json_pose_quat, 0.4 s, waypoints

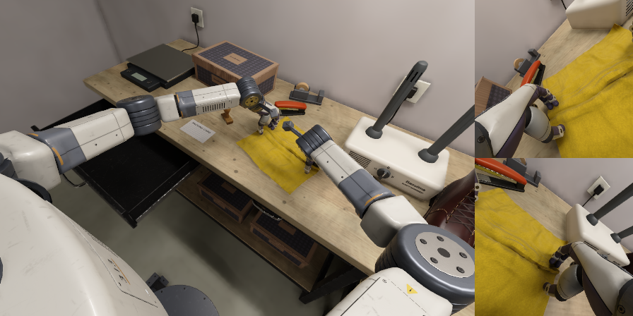R 695 -128 922, 0 0 -100, 97 -24 -1, 40, tips 15 19 124, 24 74 125, 6 74 126, -10 40 66, -21 39 60. L 755 97 922, -2 0 -100, -97 24 2, 40, tips 15 -19 125, 24 -73 126, 6 -74 125, -10 -40 66, -22 -39 60. Base. Camera 166 -186 1510, 52 37 -77, 61 -79 3
{"right": {"position": [0.695, -0.128, 0.922], "rotation": [0.003, -0.788, -0.616, 0.000], "gripper": 0.040, "thumb": [0.015, 0.019, 0.124], "index": [0.024, 0.074, 0.125], "middle": [0.006, 0.074, 0.126], "ring": [-0.010, 0.040, 0.066], "little": [-0.021, 0.039, 0.060]}, "left": {"position": [0.755, 0.097, 0.922], "rotation": [0.005, 0.616, -0.787, -0.007], "gripper": 0.040, "thumb": [0.015, -0.019, 0.125], "index": [0.024, -0.073, 0.126], "middle": [0.006, -0.074, 0.125], "ring": [-0.010, -0.040, 0.066], "little": [-0.022, -0.039, 0.060]}, "base": [0.000, 0.000, 0.000]}

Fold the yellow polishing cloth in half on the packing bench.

{"right": {"position": [0.696, -0.128, 0.916], "rotation": [0.003, -0.788, -0.616, -0.001], "middle": [0.006, 0.074, 0.125]}, "left": {"position": [0.755, 0.097, 0.916], "index": [0.024, -0.074, 0.126], "little": [-0.021, -0.039, 0.060]}}
